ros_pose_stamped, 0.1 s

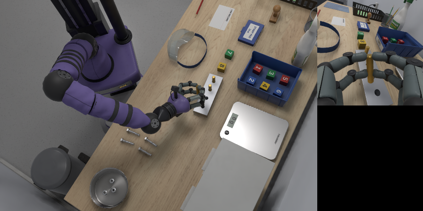R 376 406 93, -44 84 -31, 79 53 30, 7, tips 18 -12 130, 18 11 129, -18 11 129, -18 -12 130. Camera 895 292 1213, -41 -5 -91, 24 96 -16
pose: {position: {x: 0.3764, y: 0.4061, z: 0.0933}, orientation: {x: -0.300, y: -0.752, z: -0.381, w: 0.447}}
gripper: {position: 0.0070}
thumb: {thumb_x: 0.0184, thumb_y: -0.0121, thumb_z: 0.1295}
index: {index_x: 0.0184, index_y: 0.0109, index_z: 0.1293}
middle: {middle_x: -0.0184, middle_y: 0.0113, middle_z: 0.1295}
ring: {ring_x: -0.0184, ring_y: -0.0115, ring_z: 0.1298}

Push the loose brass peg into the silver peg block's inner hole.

pose: {position: {x: 0.3837, y: 0.4243, z: 0.0875}, orientation: {x: -0.355, y: -0.654, z: -0.373, w: 0.554}}
gripper: {position: 0.0000}
thumb: {thumb_x: 0.0184, thumb_y: -0.0055, thumb_z: 0.1258}
index: {index_x: 0.0184, index_y: 0.0000, index_z: 0.1229}
middle: {middle_x: -0.0184, middle_y: -0.0006, middle_z: 0.1225}
ring: {ring_x: -0.0184, ring_y: 0.0016, ring_z: 0.1227}
